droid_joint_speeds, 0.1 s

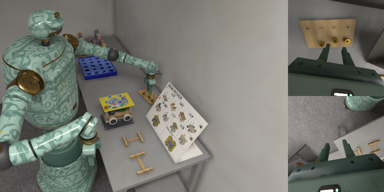R joints 47 75 -42 122 120 -118 66, 373 -368 223, 1 0 -100, -26 97 0, 42. L joints 63 38 -59 52 96 -99 -118, 568 398 79, 0 -1 -100, 40 -92 1, 38. Torso joints 366. Base. Camera 619 -930 1008, -5 80 -59, 99 11 6

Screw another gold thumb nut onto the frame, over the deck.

[0.00, -0.01, 0.00, 0.00, 0.00, -0.01, 0.00, 0.62, 0.00, -0.11, 0.01, -0.26, -0.08, 0.13, -0.20, 0.65, 0.000, 0.000, 0.000, 0.00]
